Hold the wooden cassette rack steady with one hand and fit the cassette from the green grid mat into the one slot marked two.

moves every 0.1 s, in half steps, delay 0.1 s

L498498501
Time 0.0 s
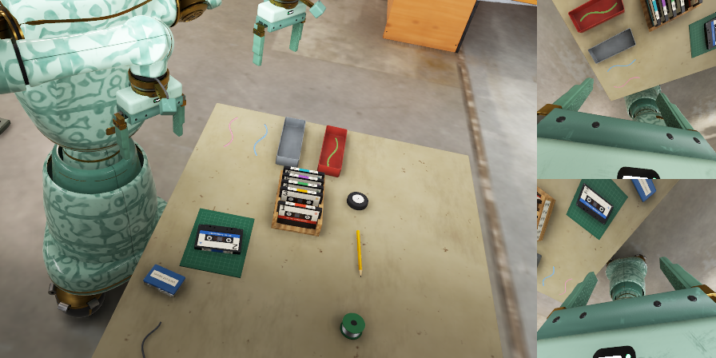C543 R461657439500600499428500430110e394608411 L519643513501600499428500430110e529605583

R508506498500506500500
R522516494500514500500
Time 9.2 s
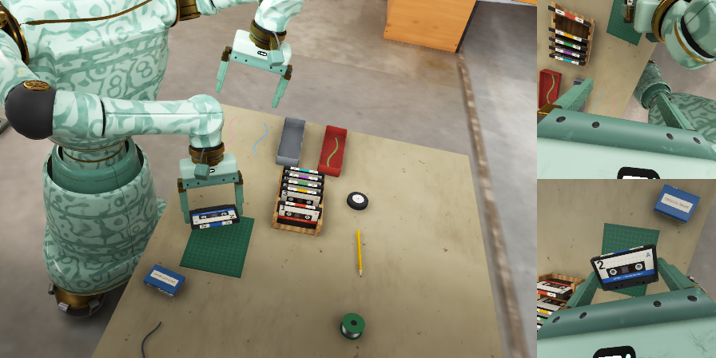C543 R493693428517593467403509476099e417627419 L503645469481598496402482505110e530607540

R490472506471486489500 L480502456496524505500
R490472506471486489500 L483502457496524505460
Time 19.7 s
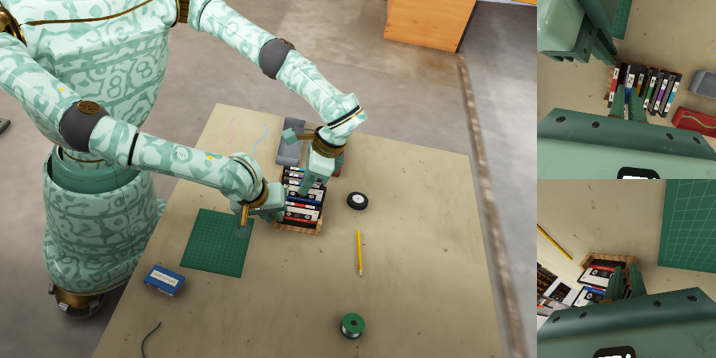C543 R527704441544584532410542512014e432645434 L539689449480598501513501599008e521645514

L498510501
L498510501
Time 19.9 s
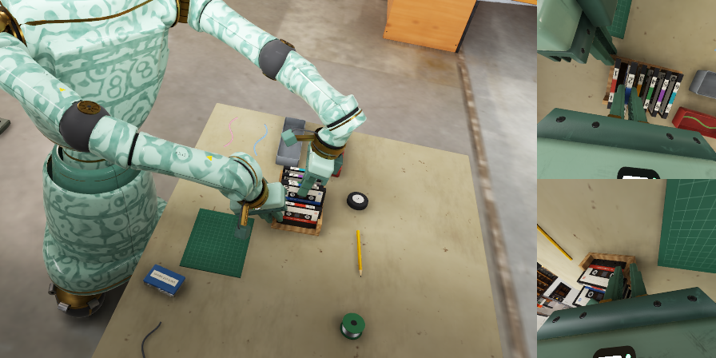C543 R527704441544584532410542512014e432645434 L539690449480598501513501599008e521646514

L500510500
L500508500
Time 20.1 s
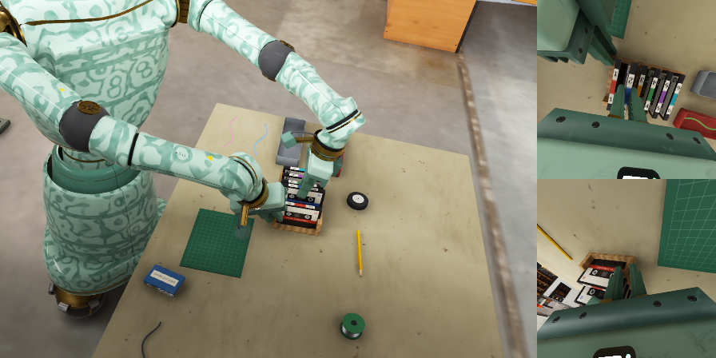C543 R527704441544584532410542512014e432645434 L539691449480598501513501599008e521647514

L500508500
L500508500
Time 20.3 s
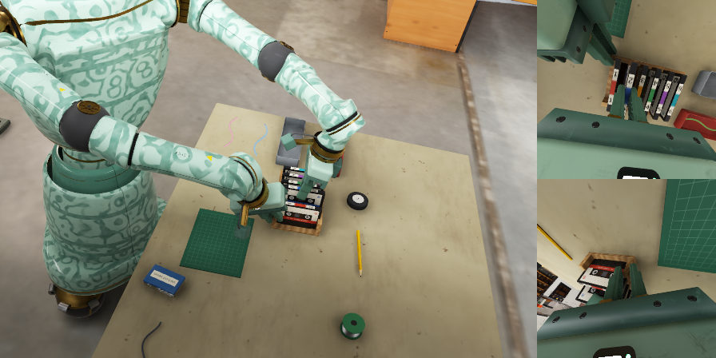C543 R527704441544584532410542512014e432645434 L539692449480598502513501599008e521647514

L500510500
L498510501
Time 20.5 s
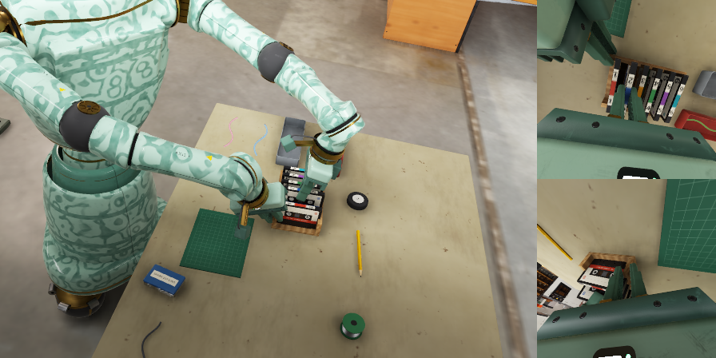C543 R527704441544584532410542512014e432645434 L539693449480598502513501599008e521648514

L498510501
L501510502
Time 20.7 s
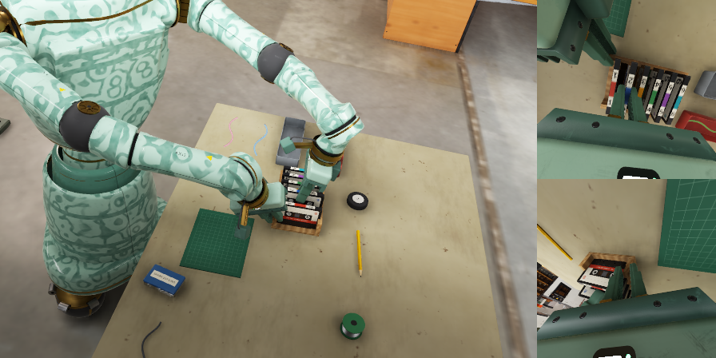C543 R527704441544584532410542512014e432645434 L539694449480598501513501599008e521648514

L501508502
L500508500
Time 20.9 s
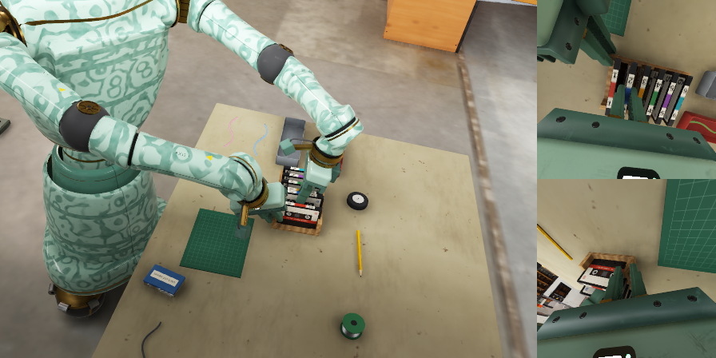C543 R527704441544584532410542512014e432645434 L539696449480598501513501599008e521649514

L500508500
L500510500
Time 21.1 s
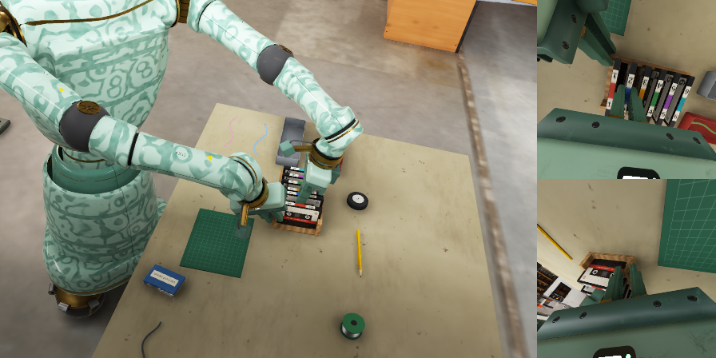C543 R527704441544584532410542512014e432645434 L539697449480598501513501599008e521649514

L500510500
L498510501
